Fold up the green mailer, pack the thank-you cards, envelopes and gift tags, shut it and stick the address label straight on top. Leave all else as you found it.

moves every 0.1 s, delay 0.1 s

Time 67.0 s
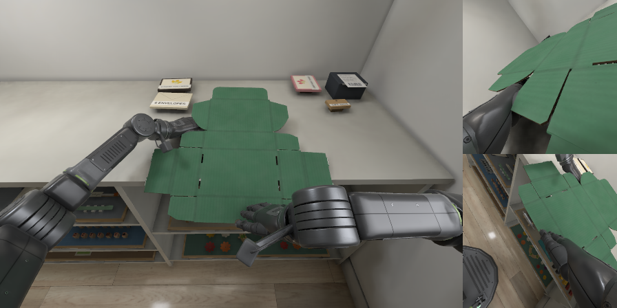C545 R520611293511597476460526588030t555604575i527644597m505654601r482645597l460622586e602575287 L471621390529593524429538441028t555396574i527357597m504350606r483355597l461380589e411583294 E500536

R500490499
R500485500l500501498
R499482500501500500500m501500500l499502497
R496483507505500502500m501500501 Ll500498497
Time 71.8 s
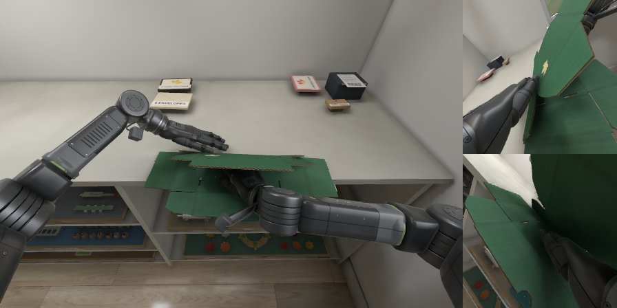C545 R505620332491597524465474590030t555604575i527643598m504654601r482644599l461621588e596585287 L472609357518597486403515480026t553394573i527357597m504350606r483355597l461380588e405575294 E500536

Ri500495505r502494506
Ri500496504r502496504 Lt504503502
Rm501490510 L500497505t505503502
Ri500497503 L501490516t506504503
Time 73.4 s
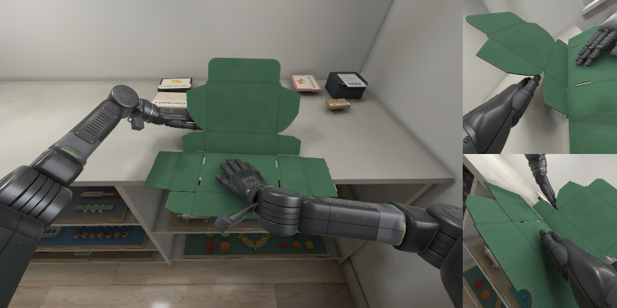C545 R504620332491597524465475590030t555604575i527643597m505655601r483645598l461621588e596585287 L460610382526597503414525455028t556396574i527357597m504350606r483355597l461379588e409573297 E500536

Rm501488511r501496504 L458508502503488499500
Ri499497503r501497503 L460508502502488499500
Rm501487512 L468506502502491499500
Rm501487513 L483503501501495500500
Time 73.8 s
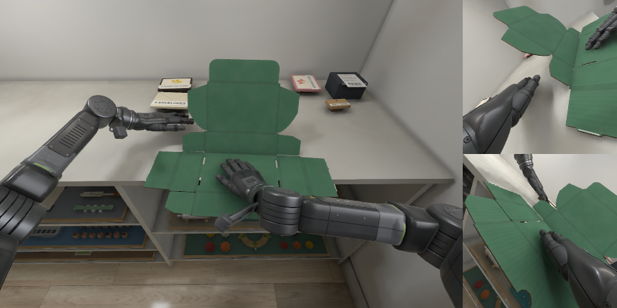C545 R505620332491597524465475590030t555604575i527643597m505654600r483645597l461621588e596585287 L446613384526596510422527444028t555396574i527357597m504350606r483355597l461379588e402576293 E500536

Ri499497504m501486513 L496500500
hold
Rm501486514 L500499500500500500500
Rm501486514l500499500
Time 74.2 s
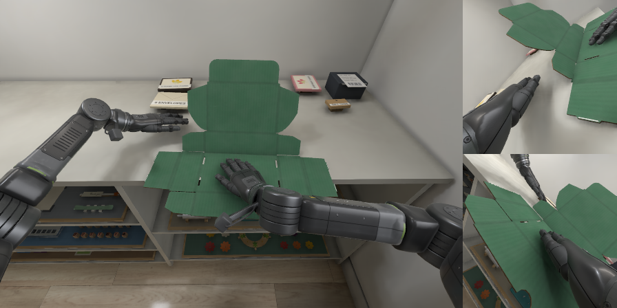C545 R504620332491597524465475590030t555604575i527644597m505654600r483645598l461621587e596585287 L443614384526596511423527442028t555396574i527357597m504350606r483355597l461379588e400577291 E500536

Ri499497503r500497503
L501499499
Rm501485514l499504495
L500498498499503504500
L499494495498507510500
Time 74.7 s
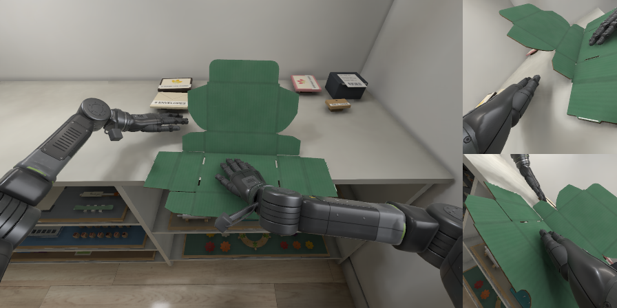C545 R504620332491597524464475590030t555604575i527643597m504654601r482645598l461620589e596585287 L443614384526596511423528442028t555396574i527357597m504350606r483355597l461379588e400576291 E500536

Rm501485515 L499490493498511515500
L500489492497513516500
L500489492497513517500
Rm501484515 L499490492497513517500
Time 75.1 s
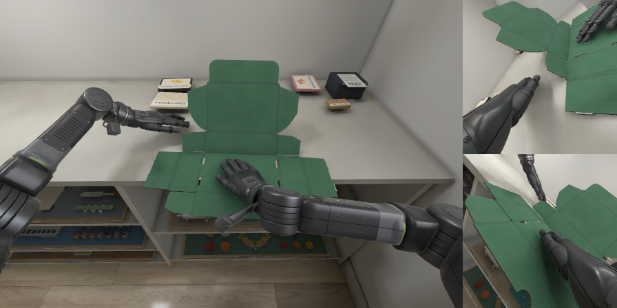C545 R504619332491597524464475590030t555604575i527643597m504654601r482644598l461621588e596585287 L442612382512599506414513451028t556396574i527357597m504350606r483355597l461379588e402571294 E500536

L498490491497513518500
L499490491497513517500e510480510
L502491488497511514500e505483506
L507493484498508509500
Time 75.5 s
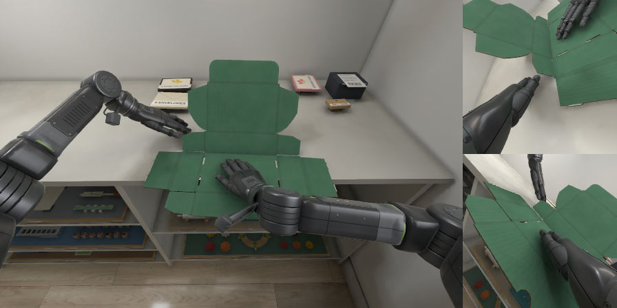C545 R504619332491597524464475590030t555604575i527643597m504654601r482644598l461621588e596585287 L440608378489599502406491467028t556396574i527357597m504350606r483355597l461379588e406564298 E500536

L504493478498505505500
Rr501498503 L493489475499503503500
Rm500483515 L486484473498503502500
L490480471498504501500
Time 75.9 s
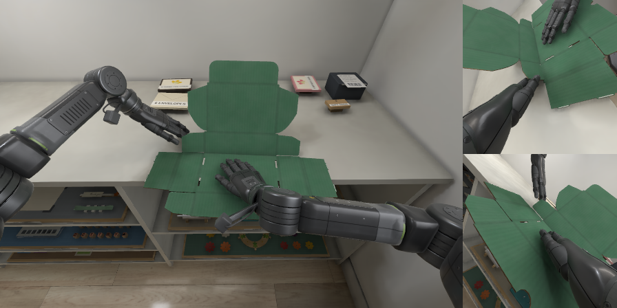C545 R504620332491597524464474590030t555604575i527643597m504654601r482644598l461621588e596585287 L440605371480598502405481476028t556396574i527357597m504350606r483355597l461379588e401562296 E500536

Ri500498502r501498502 L501478470497504502500
Rr501499501 L510478470497503502500
L517480471497501503500
L522484472497498502500i501499499
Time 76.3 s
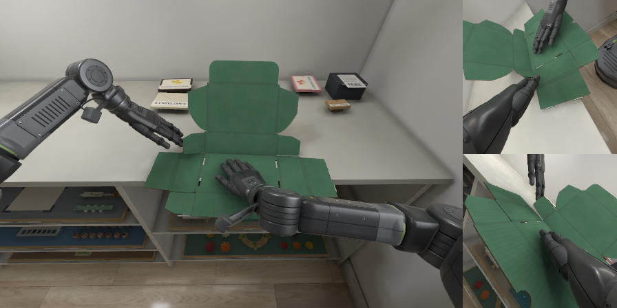C545 R504620332491597524464474590029t555604575i527643597m504654601r482644598l461621588e596585287 L439598360477597500404478480028t556396574i526357598m504350606r483355597l461379588e394560291 E500536

Rm501483515 L527489475496496502500
L531493478496495502500e504495504
Rm501483516 L534496481496493503500m502496495
L536498483496488503500m502496494
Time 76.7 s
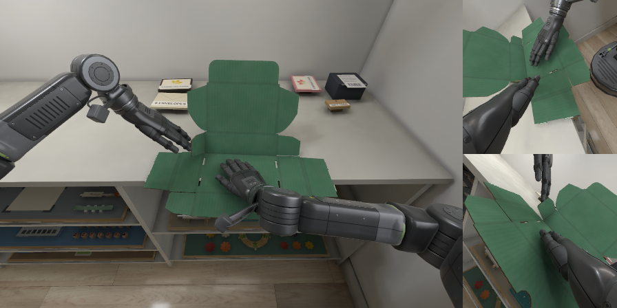C545 R504620332491597524464475590030t555604575i527643597m504654601r483645598l461621588e596585287 L448593350474597495406474478028t555396574i527356597m503350606r483355597l461379588e393559291 E500536

L536501485495484503500m502496493
L536503488494481503500m501496493l500501501
Rr500498501 L535504493494480503500m501496493l499498497
L535505497496480502500m501496493
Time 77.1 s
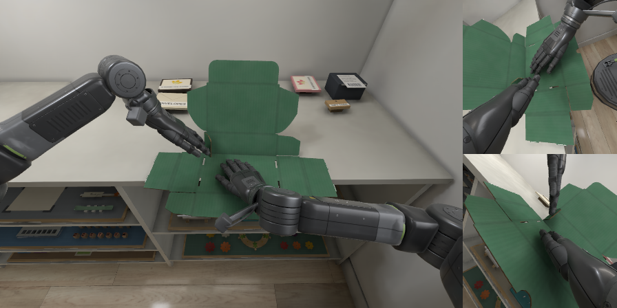C545 R504620332491597524464475590030t555604575i527643597m505654601r483645598l461621588e596585287 L461593344472595484413468462029t555396574i527356597m505349605r483355597l461380589e398558294 E500536

Ri499499502r500499501 L531506502498481502500m501496493
Rm500482516 L526506505499482501500m500497492
Lm500496492e510497506
Ri500499501r500498502 L497499500500502500500l500498497
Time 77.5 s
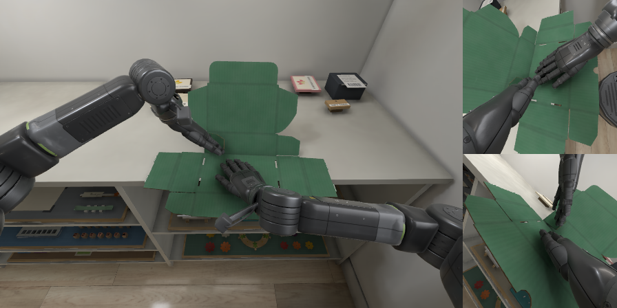C545 R504620332491597524464475590030t555604575i527644597m504654601r483645597l461621588e596585287 L473596343475593473427464443030t555396574i527356597m505346602r483355597l460379588e406558299 E500536

Rm501482517 L481494496501513499500m499498495
L471492495502519498500m499499496
Rr500498503 L469487497503519497500m499499498
L472477500503517498500m499500502
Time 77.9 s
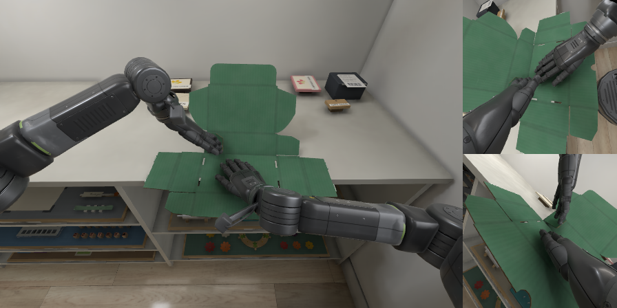C545 R504620332491597524464474590030t555604575i527644597m504654601r482644597l461621588e596585287 L469594343474594477421465450031t555396574i527356597m505344595r483355597l461380588e402557297 E500536

Rr500498502 L477464503503513498500m500502506
L482453504503510499500
Rm500482516 L487458503502507499500m500502504
L494475501m500502504
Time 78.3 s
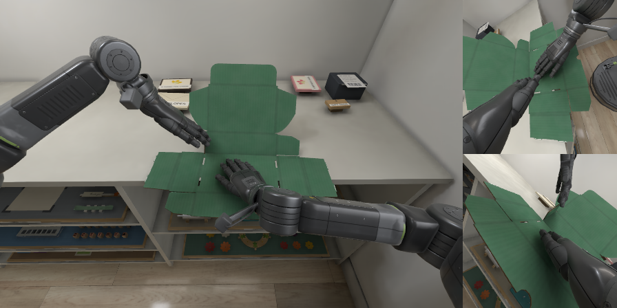C545 R504620332491597524464474590030t555604575i527644597m504654601r482644598l461621588e596585287 L459583344473595486411469465030t555396574i527356597m504345599r483355597l461380588e398553295 E500536

Rr500498503 Lm500501502
Rm500481516
Rr500499502
hold
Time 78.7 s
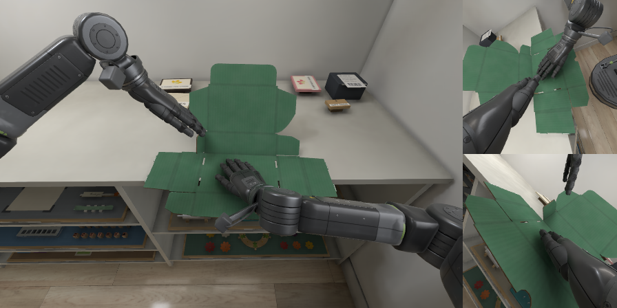C545 R504620332491597524464474590030t555604575i527644597m504654601r482645598l461621588e596585287 L458576345473595487410470468030t555396574i527356597m504346602r483355597l461380588e398551295 E500536

Rm501481517r500498502
Rr501497503
L501500500
Rr500499501l500499500
hold
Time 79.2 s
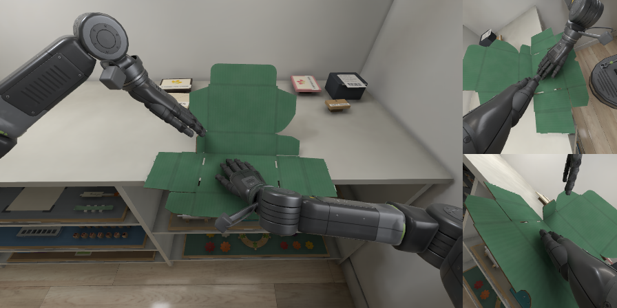C545 R504620332491597524464474590030t555604575i527644597m504654601r483645598l461621587e596585287 L458577345473595487410470467030t555396574i527356597m504346601r483355597l461380588e398551295 E500536

Ri499499501 L500499500
Rl499504495
R502509497m500480518 L499500498
R502504497 L494507491502498496500
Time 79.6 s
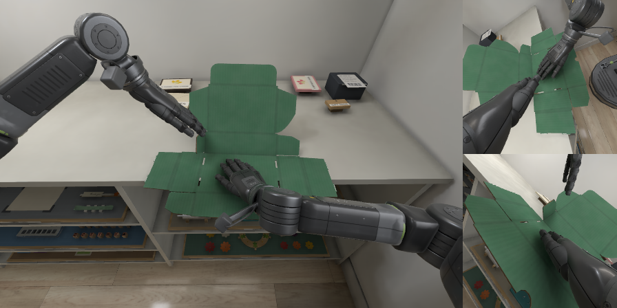C545 R504620332491597524464475590030t555604575i527644597m504654601r482645598l461620589e596585287 L458577345473595487410470467030t555396574i527356597m504346601r483355597l461380588e398551295 E500536

R503497497492500498500 L489514483504496493500e469513476
R506492497488498498500 L484519477506495490500
R510488497483495498500i501500499r500501499e509476506 L484520475506495489500
R513487498480493499500 L484520475506495489500
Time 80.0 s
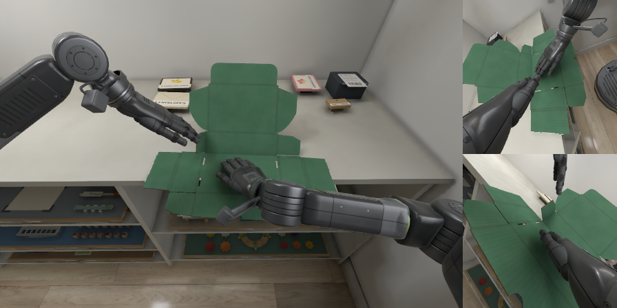C545 R505616331491598517462481591027t555604575i526643598m505650606r482644599l461621588e597583288 L454582338482598492410480462030t555396574i527356597m504346601r483355597l461380588e389554287 E500536

R515486498479492500500i501501499m499484513 L485519476505495490500
R516487498478491500500 L485520476505495490500
R516487498478491500500m497487511 L485520477505495490500
R515487499478492500500m497489509 L485521477504495492500
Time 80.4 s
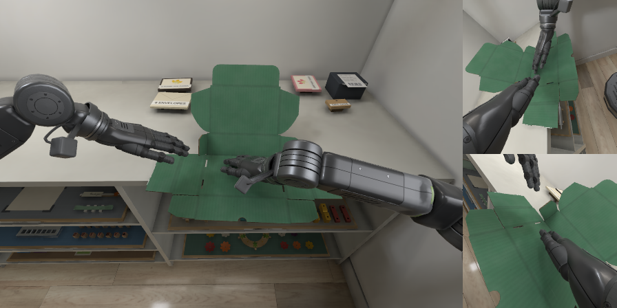C545 R510610331490599494452501588026t555604575i527644597m507646610r482645598l461621588e602574289 L448590330496600498411496455030t555396574i527356597m504346601r483355597l461380588e376560272 E500536

R515487498478492500500m496491507 L485521477504496494500
R516486498478492500500m496492506 L486522477503497495500
R515486498478491500500m496494505 L487522477503497495500
R514486498479491500500m497496503 L487521477502497495500
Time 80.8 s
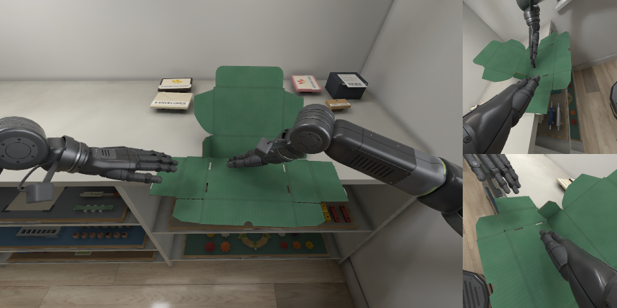C545 R516603330491593465441524577025t555604575i527644597m505644612r482645598l461621588e602568290 L442600321506600504414507450030t555396574i527356597m504346601r483355597l461380588e366560251 E500536

R514485498479491500500m497497502 L487521477503497495500
R514485498480491501500m498499501 L486521477503497496500
R514484499480491501500m499500500 L486521476503497496500
R513484499481491501500m500502498 L486521476503497495500
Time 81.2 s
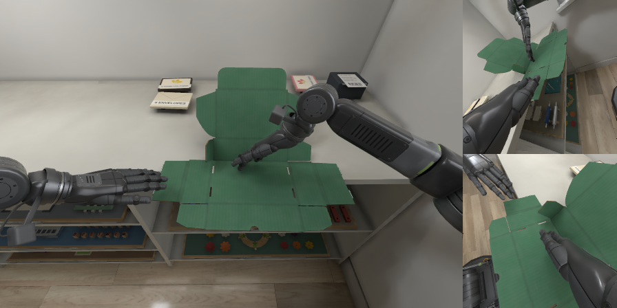C545 R520599329495583444434539564025t555604575i527644597m502643612r482645598l461621588e600566292 L437607313511599508416513447030t555396574i527356597m504346601r483355597l461380588e363557240 E500536

R512484499482492501500m502509491e486491510 L487523477502497495500
R508492499488494501500 L491531483
R504499499m502507493 L496541489
R501505499 L500547493500500500500
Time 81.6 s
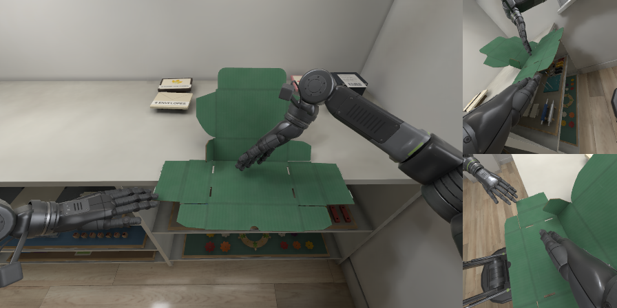C545 R524594329500570429427549549029t555604575i527644597m504651604r482645598l461621588e595564296 L433617306516598510419519445030t555396574i527356597m504346601r483355597l461380588e362550230 E500536

R501506499 L504547493m500501502
R501509499r497501499 L518535493500501501500m501503504
R501513500r492501499 L535522495498503502500
R501514501r490501498 L546510499m502509513
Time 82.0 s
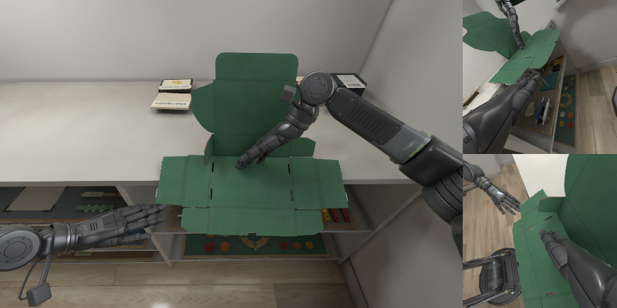C545 R524594329498572431427546550030t555604575i527644597m505653603r489645598l461621588e596565297 L437632305518597513419522445034t555396574i527356597m504338590r483355597l461380588e362555234 E500536

R501509501r495500500 L549502501498502502500m501506507
R501508499r495500499 L550498499500502501500m500502503e510528529
R501509498r494500500 L549499497500502501500
R500511499 L550498498
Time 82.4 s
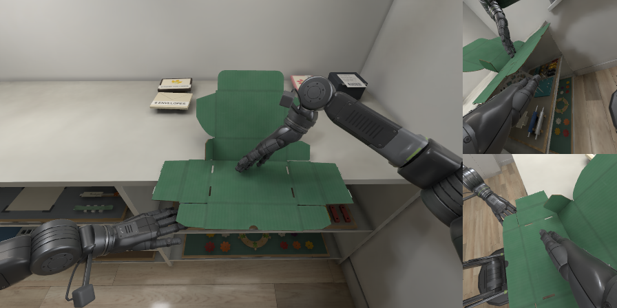C545 R524597329498572431427546550030t555604575i527644597m505653602r487646596l461621588e595566296 L455634303517598510417520448029t555396574i527356597m505347602r483355597l461380588e365567243 E500536

R500512499 L550498497500501500500
R500514499496500497500r492500500 L549497498500501500500
R500514499m499500499r491499501 L545497497m500500499
Rr489499501 L531498499
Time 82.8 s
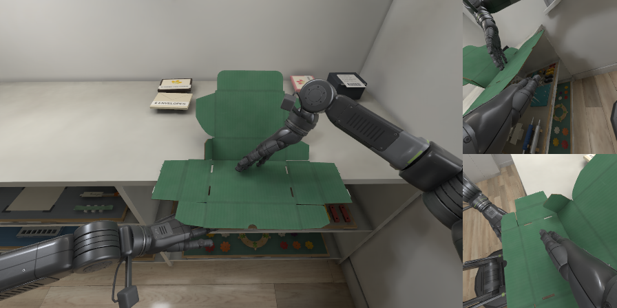C545 R524598329497574432427544551030t555604575i527644597m506654602r490646596l461621588e596567295 L474633302516598510416519449029t555396574i527356597m504347603r483355597l461380588e372580255 E500536

R499512499m497500500r487499500 L513499500
Rm497499501r486498501
Rm496499501r485498501 L499499501
Rm496500500r484497502l500499500
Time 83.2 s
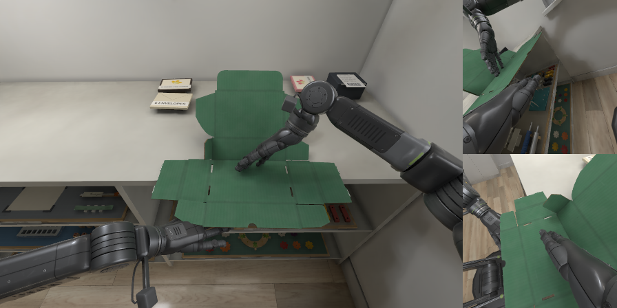C545 R524599330496574433426543552030t555604575i527644597m506653602r490646595l461621588e597567295 L479633302516598510416519449029t555396574i527356597m505347602r483355597l461379588e377586259 E500536

R500507498m496499501r483498501
R500499498r483498501
R500495499r483497503l499504495
Rm498499502r483496504
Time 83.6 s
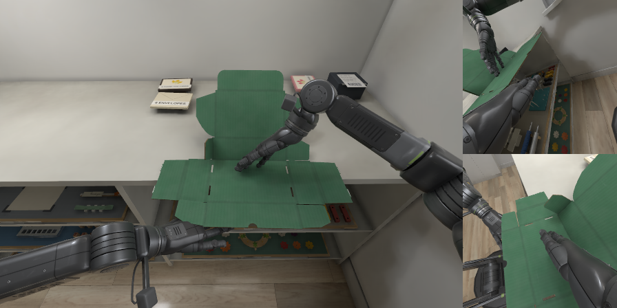C545 R524597329498573432426545550029t555604575i527644597m502652602r483647595l461619590e596566295 L479633301516598510416519449029t555396574i527356597m505347602r483355597l461379588e377586259 E500536

R500502501m501501500r485495504
R497504502m502501499
R493504505r488495504
R489504507r490496503
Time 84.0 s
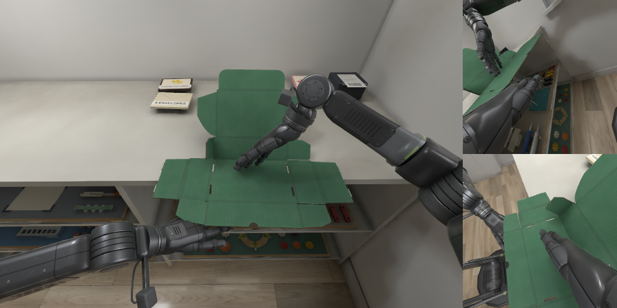C545 R523596330499572431426546550030t555604575i527644597m503653602r478644598l461620588e594566296 L479633302516598510416519449029t555396574i527356597m505347602r483355597l461379588e377586259 E500536

R487504509r490497501
R486505509r491498499
R487504509r492501497
R487504508r494503496
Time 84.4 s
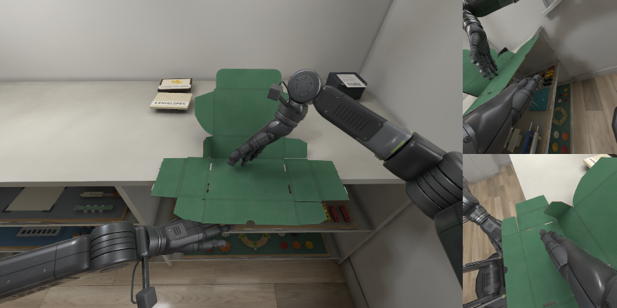C545 R518595333498573431427546551030t555604575i527644597m504653602r475637604l461621588e590565299 L479633302516598510416519449029t555396574i527356597m505347602r483355597l461379588e377586259 E500536

R487503507r496505495
R487503507r497506494
R488503506r498507493
Rr499507493
